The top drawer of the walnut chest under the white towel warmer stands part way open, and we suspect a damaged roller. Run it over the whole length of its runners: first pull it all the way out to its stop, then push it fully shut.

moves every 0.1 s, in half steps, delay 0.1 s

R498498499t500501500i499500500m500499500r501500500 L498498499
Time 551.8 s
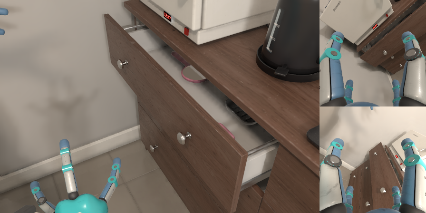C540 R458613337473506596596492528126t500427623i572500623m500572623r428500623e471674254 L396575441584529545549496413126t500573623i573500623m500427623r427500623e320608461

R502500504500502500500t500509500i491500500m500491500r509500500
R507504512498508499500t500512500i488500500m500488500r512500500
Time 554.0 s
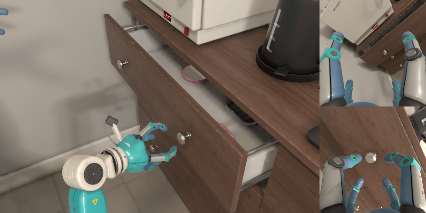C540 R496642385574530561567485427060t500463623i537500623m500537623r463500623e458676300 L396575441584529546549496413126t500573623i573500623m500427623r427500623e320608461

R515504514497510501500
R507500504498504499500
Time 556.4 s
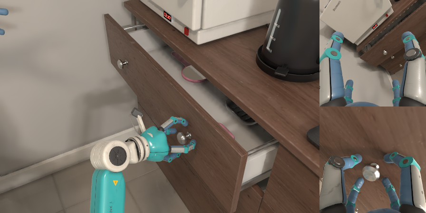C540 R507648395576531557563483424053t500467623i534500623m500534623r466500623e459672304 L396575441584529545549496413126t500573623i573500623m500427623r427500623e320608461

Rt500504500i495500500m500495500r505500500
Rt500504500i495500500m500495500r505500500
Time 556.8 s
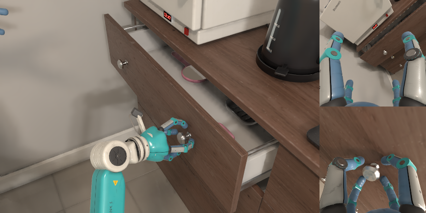C540 R507648395576531557563483424043t500471623i528500623m500528623r472500623e459672304 L396575441584529545549496413126t500573623i573500623m500427623r427500623e320608461

Rt500504500i495500500m500495500r505500500
Rt500504500i495500500m500495500r501500500
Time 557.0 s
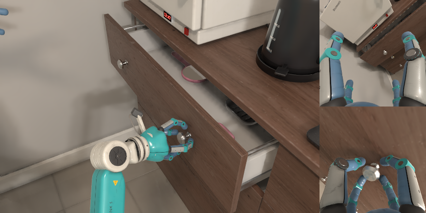C540 R507648395576531557563483424038t500474623i526500623m500526623r473500623e459672304 L396575441584529545549496413126t500573623i573500623m500427623r427500623e320608461

Rt500504500i495500500m500495500r499500500
Rt500504500i495500500m500495500r499500500
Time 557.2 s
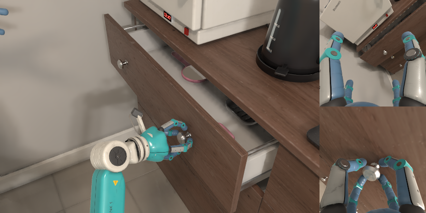C540 R507648395576531557563483424033t500476623i523500623m500523623r473500624e459672304 L396575441584529545549496413126t500573623i573500623m500427623r427500623e320608461

Rt500504500i495500500m500495500
Rt500499500i495500500m500499500
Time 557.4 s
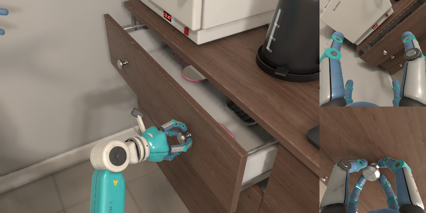C540 R507648395576531557563483424030t500478623i520500623m500522624r472500624e459672304 L396575441584529545549496413126t500573623i573500623m500427623r427500623e320608461

Rt500499500i495500500
Ri495500500
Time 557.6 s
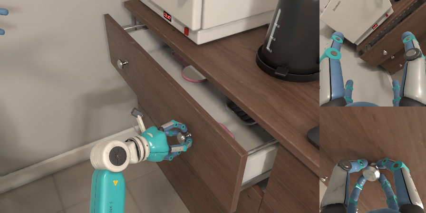C540 R507648395576531557563483424032t500477623i518500624m500522624r472500624e459672304 L396575441584529545549496413126t500573623i573500623m500427623r427500623e320608461

Rt500505498i495500497m500492497r507500498
Rt500510496i488500493m500485493r514500494
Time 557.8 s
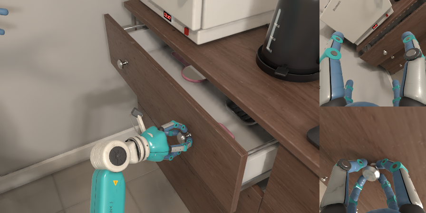C540 R507648395576531557563483424031t500477623i517500624m500521624r473500623e459672304 L396575441584529545549496413126t500573623i573500623m500427623r427500623e320608461

Rt500513495i483500490m500480491r519500492
Rt500514494i481500490m500480490r520500492
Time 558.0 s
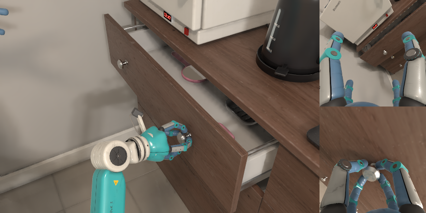C540 R507648395576531557563483424026t500479622i516500622m500519623r475500622e460672305 L396575441584529545549495413126t500573623i573500623m500427623r427500623e320608461

Rt500514493i480500489m500479489r521500491
Rt500515492i481500488m500480488r522500489
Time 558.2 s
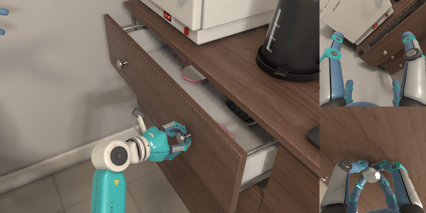C540 R507649395576531557563483425019t500481622i511500620m500514621r477500622e459672305 L396575441584529545549495413126t500573623i573500623m500427623r427500623e320608461

R496490495501502498500t500515493i486500492m500484491r521500490
Rt500514493i488500493m500486493
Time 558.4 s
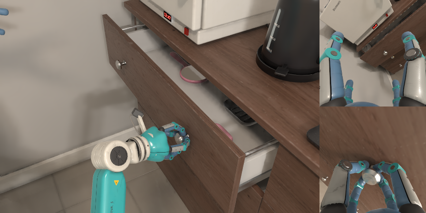C540 R507649395576531557563483424017t500481622i509500619m500512620r477500622e459672305 L396575441584529545549495413126t500573623i573500623m500427623r427500623e320608461

Rr521499490
R494490494
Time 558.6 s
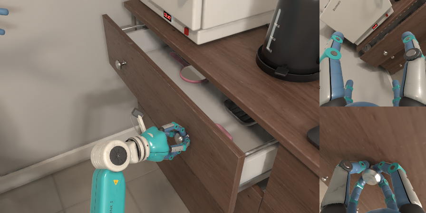C540 R507649395576531556563483424017t500482622i509500620m500513620r477500622e459672305 L396575441584529545549495413126t500573623i573500623m500427623r427500623e320608461

R488490490i489499493r521499489
R476490485i489499494m499486492r521499490
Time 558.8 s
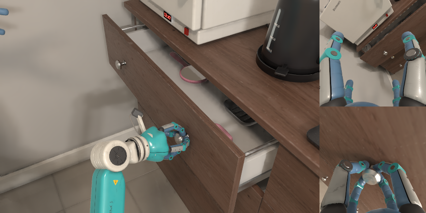C540 R506649395576531556563483424018t500482622i509500620m500513621r477500622e459672305 L396575441584529545549495413126t500573623i573500623m500427623r427500623e320608461

R466490478i489498494m499486492r521498490
R453490472i489498494m499486492r521498490
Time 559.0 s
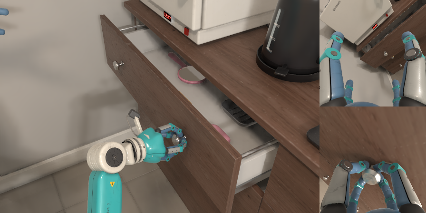C540 R503649393576531556563483424018t500482622i510500620m500513621r478500622e458674304 L396575441584529545549495413126t500573623i573500623m500427623r427500623e320608461

R443490466t500514492i489498494m499486492r521498489e484522485
R434490462i489498494m499486492r521498489e482524484
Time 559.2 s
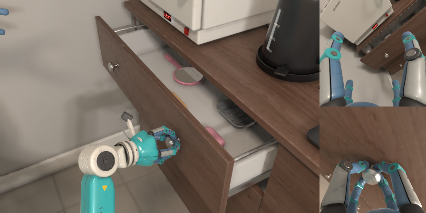C540 R498649390576531556563483424018t500481622i510500620m500513621r478500622e456676302 L396575441584529545549495413126t500573623i573500623m500427623r427500623e320608461

R431490460t500515492i489498494m499486492r521498489e475526487
R427490458i489497494m499486492r521497489e473526487
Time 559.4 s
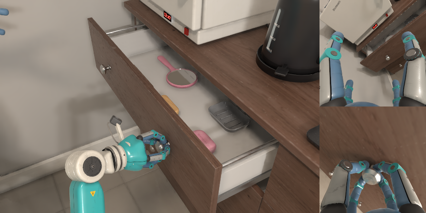C540 R491649387576531556563483424017t500482622i510500620m500513621r478500622e453679301 L396575441584529545549495413126t500573623i573500623m500427623r427500623e320608461

R427490458i489497494m498486492r521497489e472522489
R431490460i490497494m498486492r522497489e472520489
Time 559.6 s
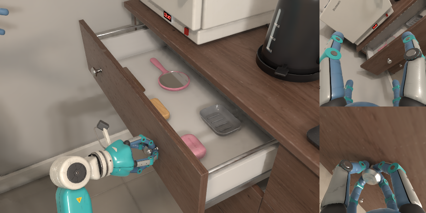C540 R484649383576531556563483424017t500482622i510500620m500513621r478500622e450681300 L396575441584529545549495413126t500573623i573500623m500427623r427500623e320608461

R437490464i490497494m498486492r522497489e475516491
R445490467i490497495m498487493r522497489e480514494
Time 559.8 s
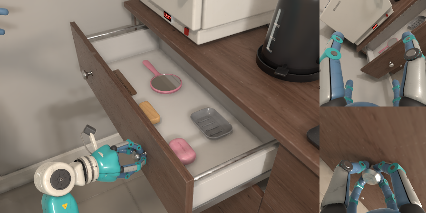C540 R477649379576531556563483424017t500482622i509500620m500513621r477500622e447683299 L396575441584529545549495413126t500573623i573500623m500427623r427500623e320608461

R452490471i490496495m498487493r522497489e482512495
R461490475i491496495m498487493r522496489e485510497
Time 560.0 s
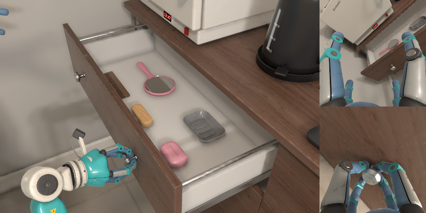C540 R472649377576531556563483424017t500482622i510500620m500513621r478500622e445684298 L396575441584529545549495413126t500573623i573500623m500427623r427500623e320608461

R468490479i491496495m498487493r522496489e487506499
R475490484t500516491i491496495m498487493r522496488e491504499
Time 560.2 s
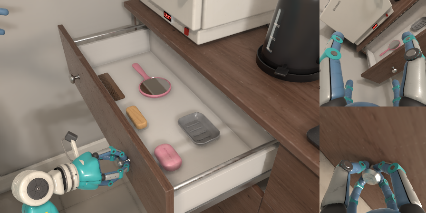C540 R469649375576531556563483424017t500482622i510500620m500513621r478500622e444685298 L396575441584529545549495413126t500573623i573500623m500427623r427500623e320608461

R479490484i491496495m498487493r522496488
R483490486i491496495m498487493r522496488
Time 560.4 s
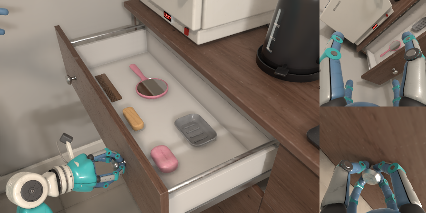C540 R467649374576531556563483424017t500482622i510500620m500513621r478500622e443686298 L396575441584529545549495413126t500573623i573500623m500427623r427500623e320608461

R484490488i491496496m497487493r523496488
R486490489i492495496m497487493r523496488
